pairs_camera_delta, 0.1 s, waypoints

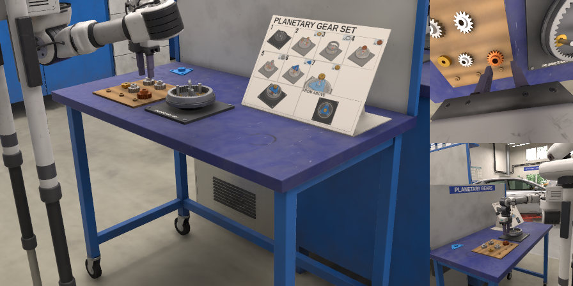R -225 -230 1833, 5 93 36, 67 24 -70, 40. Base. Camera 549, -4 -93 -37

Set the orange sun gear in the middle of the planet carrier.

position x=-11 y=+8 z=+12 rotation rx=+0.3 ry=-0.3 rz=+0.5 | base forward=+0 left=+0 turn_left=+0.0
